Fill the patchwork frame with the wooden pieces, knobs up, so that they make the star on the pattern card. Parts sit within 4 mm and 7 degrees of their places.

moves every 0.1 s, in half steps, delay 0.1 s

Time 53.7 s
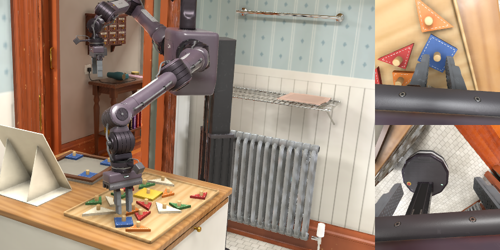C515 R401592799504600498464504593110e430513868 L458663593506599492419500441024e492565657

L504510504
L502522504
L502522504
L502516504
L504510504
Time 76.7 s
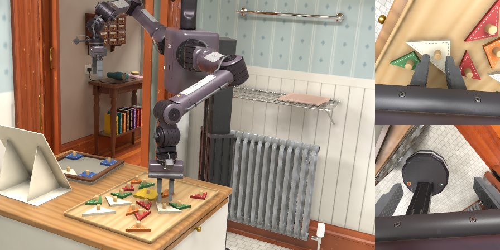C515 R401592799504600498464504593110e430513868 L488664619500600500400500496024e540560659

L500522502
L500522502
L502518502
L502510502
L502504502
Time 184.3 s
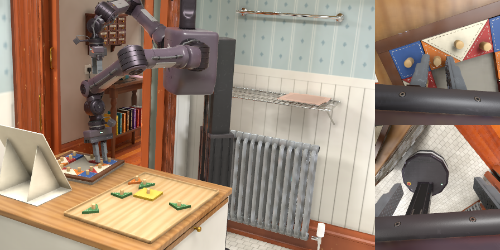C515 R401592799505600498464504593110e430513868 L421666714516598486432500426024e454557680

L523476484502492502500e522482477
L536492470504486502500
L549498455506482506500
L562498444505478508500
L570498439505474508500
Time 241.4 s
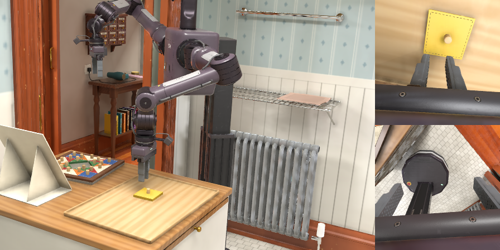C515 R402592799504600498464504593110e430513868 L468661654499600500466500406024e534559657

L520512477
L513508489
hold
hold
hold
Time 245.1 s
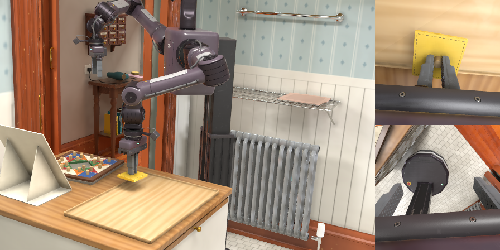C515 R401593799505600498464504593110e430513868 L455658664500600500451500413011e524560655

L427498565500522502500
L429498565500520502500
L429498567500520500500
L427498567500520500500
L429500567500520500500
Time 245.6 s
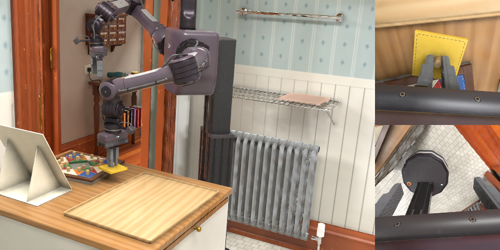C515 R401592799504600498464504593110e430513868 L436658680500600500436500423011e500561655

L429500565500522502500e410504530
L429498565500522502500e411500536
L429496565500520502500e411502544
L429498565500520500500e414506550
L436502560500518500500e424504551
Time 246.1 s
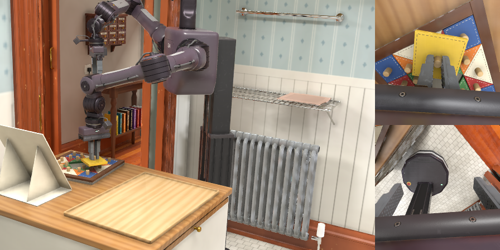C515 R401592799504600498464504593110e430512868 L414658699500600500421500439011e475562663

L444504552500516502500
L455502541500514502500
L470504530500510500500
L483504519
L491504509500502502500
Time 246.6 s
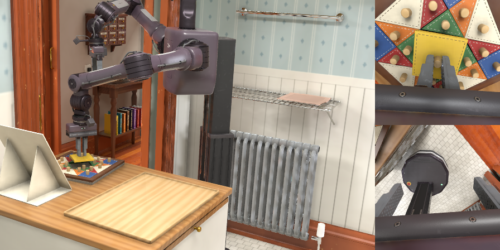C515 R401592799504600498464504593110e430512868 L401659711500600500414500449011e460563675

L496502504
hold
hold
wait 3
L504498498
hold
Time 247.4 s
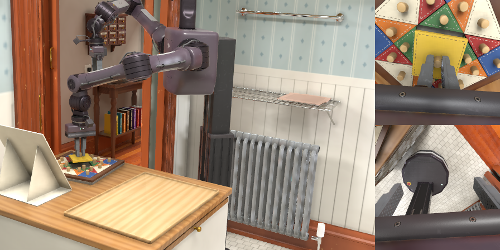C515 R401592799504600498464504593110e430512868 L400660712500600500413500450011e459564676

hold
hold
L502510502500502500500
L502522502
L504526502
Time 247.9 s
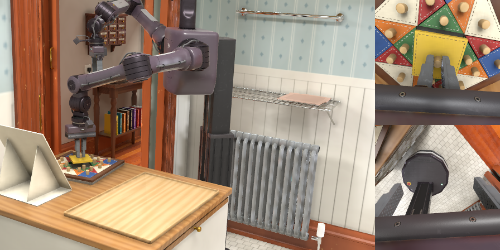C515 R401592799504600498464504593110e430512868 L400662712500600500413500451011e459564676

L504522500
L502516500
L502512500
L504508500
L504506500
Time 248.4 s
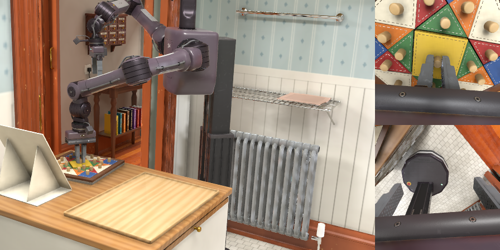C515 R401592799504600498464504593110e430512868 L400667712500600500413500451011e458567677

hold
L502500500500500500513
hold
hold
hold
hold
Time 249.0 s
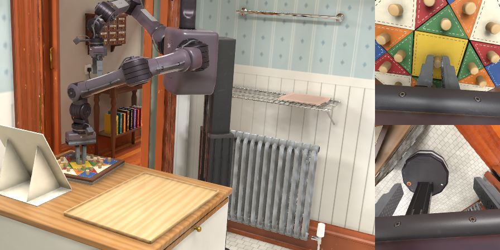C515 R401592799504600498464504593110e430512868 L400668711500600500413500451011e458567677

hold
hold
hold
L502484502
L502468500
L506454498
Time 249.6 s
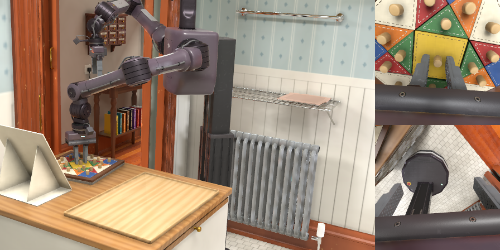C515 R401592799504600498464504593110e430512868 L400667712500600500413500451024e458567677

L512448495
L523446484
L536452472500502500540e530470470
L551466463500500500540e540460465
L563478454500500500540e553468461
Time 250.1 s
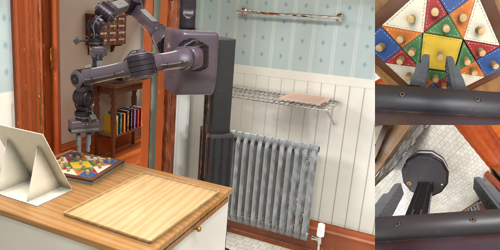C515 R401593799505600497464504593110e430513868 L405654708499600500413499451024e464560671

L570488449500500500540
L576496445500500498540
L576500443500500498540
L576500443500500498540
L576498445500500498540
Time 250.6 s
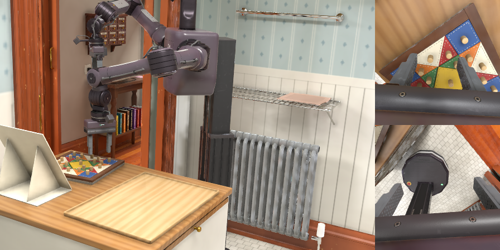C515 R401592799505600498464504593110e431513868 L424651694500600500413500451069e483556659

L574498445498500500527
L567500450
L559502458
L548504467500500498500
L536506474
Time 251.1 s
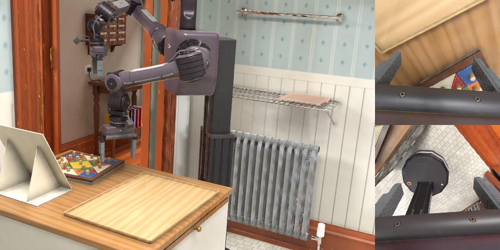C515 R402592799504600498464504593110e431513868 L442651680500600499413499451110e507558654

L523506484
L513504493
L506500498
hold
hold
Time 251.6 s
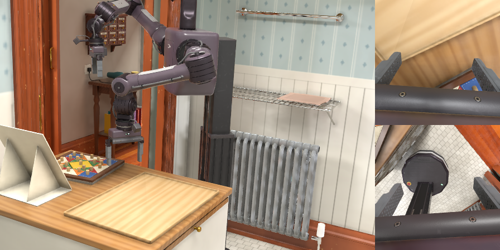C515 R401592799504600498464504593110e430513868 L448653675501600499413500451110e513558654

hold
hold
L502498504
hold
L500498504
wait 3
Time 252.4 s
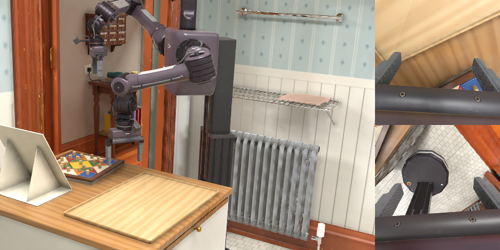C515 R401592799504600498464504593110e430513868 L448653675501600499413500451110e513558654

hold
hold
hold
hold
hold
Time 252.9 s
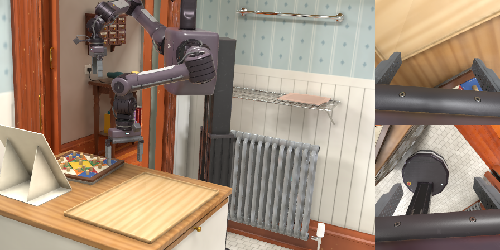C515 R401592799504600498464504593110e430513868 L448653675501600499413500451110e513558654

hold
hold
hold
hold
hold
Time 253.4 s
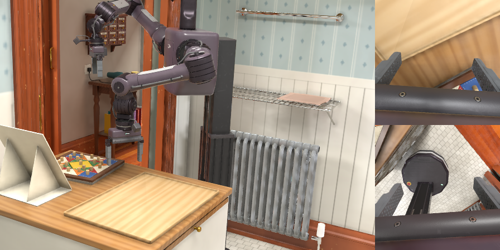C515 R401592799504600498464504593110e430513868 L448653675501600499413500451110e513558654

done
